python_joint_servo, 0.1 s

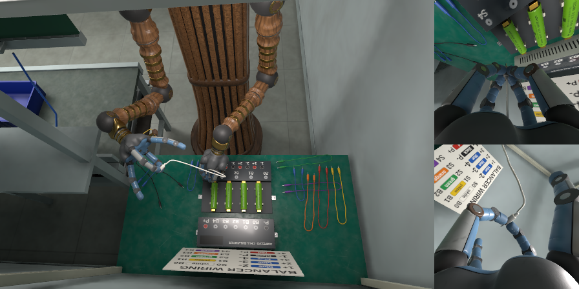R joints 4 7 11 129 66 -80 -26, 658 -129 583, 63 77 -15, 29 -6 96, 4, tips 0 -11 162, 116 0 177, 0 13 162, -116 0 177. L joints -61 -7 32 114 5 -77 -46, 565 -10 195, 43 -28 -86, -15 92 -37, 6, tips 0 13 178, 14 0 178, 1 -13 178, -12 0 178. Torso joints 623. Base. Camera 927 174 1466, -39 -11 -92, -5 99 -10
right.servo_j([0.077, 0.116, 0.188, 2.251, 1.148, -1.402, -0.454])
right.gripper.move(0.004)
right.move_thumb(0.000, -0.011, 0.162)
right.move_index(0.116, 0.000, 0.177)
right.move_middle(0.000, 0.013, 0.162)
right.move_ring(-0.116, 0.000, 0.177)
left.servo_j([-1.062, -0.127, 0.561, 1.989, 0.096, -1.341, -0.802])
left.gripper.move(0.006)
left.move_thumb(0.000, 0.013, 0.178)
left.move_index(0.014, 0.000, 0.178)
left.move_middle(0.001, -0.013, 0.178)
left.move_ring(-0.012, 0.000, 0.178)
torso.move(0.623)
base.move(0.000, 0.000, 0.000)

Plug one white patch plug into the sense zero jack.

right.servo_j([0.046, 0.122, 0.156, 2.164, 1.158, -1.423, -0.458])
right.gripper.move(0.000)
right.move_thumb(0.000, 0.000, 0.153)
right.move_middle(-0.001, -0.006, 0.147)
left.servo_j([-1.018, -0.173, 0.580, 2.041, 0.115, -1.405, -0.782])
left.gripper.move(0.000)
left.move_thumb(0.000, -0.003, 0.169)
left.move_index(-0.009, 0.000, 0.162)
left.move_middle(0.000, 0.011, 0.163)
left.move_ring(0.010, -0.002, 0.164)
